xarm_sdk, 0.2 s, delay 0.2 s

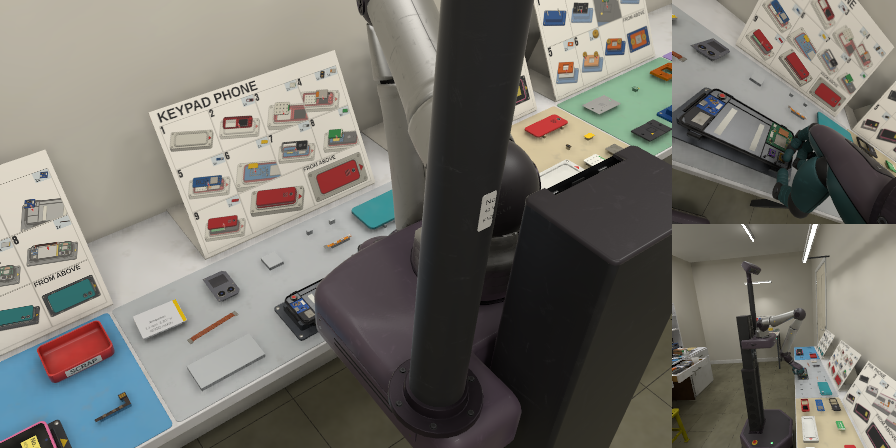R 349 -76 25, 0 0 -100, 99 -13 0, 3, tips 17 34 106, 18 61 108, 6 44 74, -10 40 66, -22 39 60. Base. Camera -321 424 904, 64 -40 -66, -55 -84 -2
arm.set_servo_cartesian([348.5, -75.7, 25.0, -179.8, 0.1, 82.7])
arm.set_gripper_position(30)
arm.move_thumb(17.3, 33.8, 106.5)
arm.move_index(17.9, 60.6, 108.3)
arm.move_middle(6.5, 43.8, 74.1)
arm.move_ring(-9.7, 40.2, 65.9)
arm.move_little(-21.6, 39.3, 59.7)
base.move(0.0, 0.0, 0.0)

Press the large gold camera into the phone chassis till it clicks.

arm.set_servo_cartesian([349.3, -77.3, 23.8, -179.7, 0.1, 87.1])
arm.set_gripper_position(29)
arm.move_thumb(17.2, 33.8, 106.5)
arm.move_index(17.8, 60.5, 108.2)
arm.move_middle(6.4, 43.9, 74.4)
arm.move_ring(-9.8, 41.0, 65.2)
arm.move_little(-21.2, 38.6, 58.9)
base.move(-0.1, 0.0, 0.0)
